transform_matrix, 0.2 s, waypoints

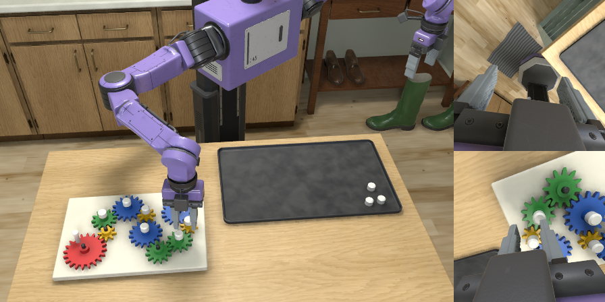R 453 -594 963, 10 -10 -99, -70 -71 0, 33. L 556 211 1125, 0 0 -100, 0 -100 0, 94. Base. Camera 1094 -1007 1912, -55 48 -68, 66 75 -1
right matrix: 0.706 -0.701 0.101 0.453 -0.694 -0.713 -0.099 -0.594 0.141 0.000 -0.990 0.963; gripper: 0.033
left matrix: 1.000 0.000 0.000 0.556 0.000 -1.000 0.001 0.211 0.000 -0.001 -1.000 1.125; gripper: 0.094
base: 0.000 0.000 0.000

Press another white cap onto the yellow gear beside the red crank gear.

right matrix: 0.707 -0.700 0.099 0.495 -0.693 -0.714 -0.098 -0.485 0.139 0.001 -0.990 0.983
left matrix: 1.000 0.000 0.000 0.557 0.000 -1.000 0.000 0.212 0.000 0.000 -1.000 1.124
